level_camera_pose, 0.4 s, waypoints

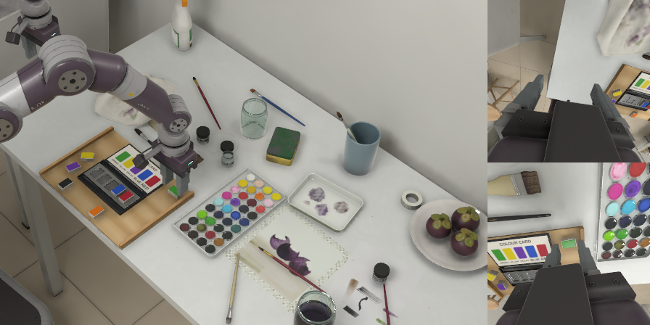R -101 1341 1136, -1 100 0, 76 1 -65, 36. L -431 1238 1426, 0 100 0, 78 0 -62, 94. Base. Camera 1385, 3 74 67, 100 -4 0
R475835534499600500576501435036 L392810607500600500578500438094 B500500500

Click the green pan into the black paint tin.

R474836534500600500576500435036
